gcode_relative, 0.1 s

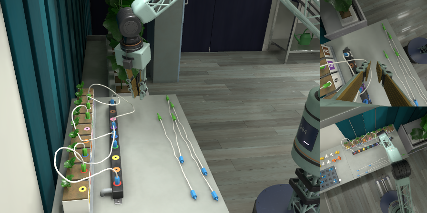R 885 -167 969, -13 -22 -97, -85 53 -1, 24. Base. Camera 1007 1042 1583, -16 -86 -49, -99 16 4

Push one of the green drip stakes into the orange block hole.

G91 G1 X-12.2 Y10.1 Z-8.9 A-4.5 B2.4 C3.8 S24.0
